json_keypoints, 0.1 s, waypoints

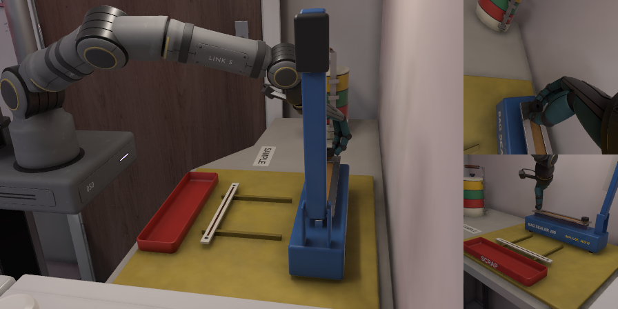R 656 75 117, -1 -1 -100, 75 66 -1, 22, tips 11 22 104, 17 57 105, 3 56 104. Base. Camera 716 -824 491, -26 89 -39, 97 25 -7
{"arm": {"points": [656.8, 75.2, 237.3, 640.4, 60.8, 117.5, 671.6, 88.3, 117.2], "thumb": [10.7, 22.1, 104.3], "index": [17.5, 57.2, 105.1], "middle": [3.3, 55.5, 104.5]}, "base": [0.0, 0.0, 0.000]}

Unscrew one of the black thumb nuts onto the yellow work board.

{"arm": {"points": [655.9, 74.3, 235.5, 630.7, 76.6, 115.8, 678.2, 72.7, 115.2], "thumb": [11.8, 20.2, 104.3], "index": [17.1, 61.1, 105.1], "middle": [3.2, 59.8, 104.6]}, "base": [0.2, -0.1, 0.001]}
